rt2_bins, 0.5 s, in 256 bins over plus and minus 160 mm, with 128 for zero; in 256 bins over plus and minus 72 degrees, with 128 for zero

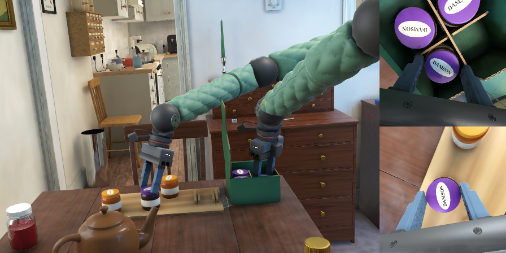R 998 226 76, 29 24 -93, 62 -78 -1, 52. L 655 167 72, 12 -12 -99, -68 -74 0, 58. Base. Camera 803 1382 519, 5 -97 -23, -100 -4 -7

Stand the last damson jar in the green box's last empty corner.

0 126 124 175 128 128 128 155 133 134 173 127 128 122 185 128 128 128
